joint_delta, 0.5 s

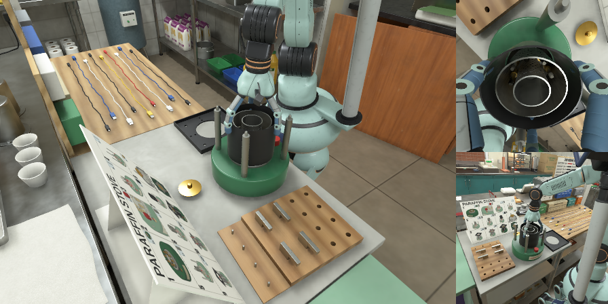R joints -33 -3 115 -8 57 101, 317 194 179, 5 1 -100, 43 -90 2, 128, tips 0 -73 147, 62 36 147, -62 36 147. Torso joints 216. Base. Camera 740 706 627, -43 -64 -64, -83 56 0

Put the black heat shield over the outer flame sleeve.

R502508510499482501485t500522503i472479502m527480502 B500500500
